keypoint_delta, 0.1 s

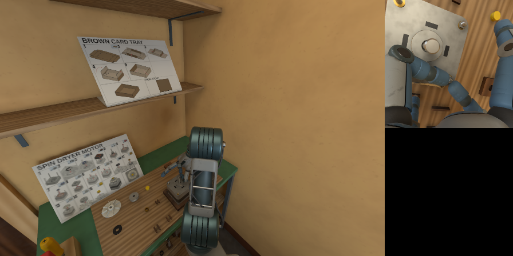R -73 629 537, -39 92 -10, -26 0 96, 5, tips 0 -12 128, 98 0 155, 0 12 128, -98 0 155. Base. Camera 728, 0 50 87, 100 0 0

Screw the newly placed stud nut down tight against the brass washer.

R489499515535500462505500463t500496500i502500499m500504500r498500499 B500500500
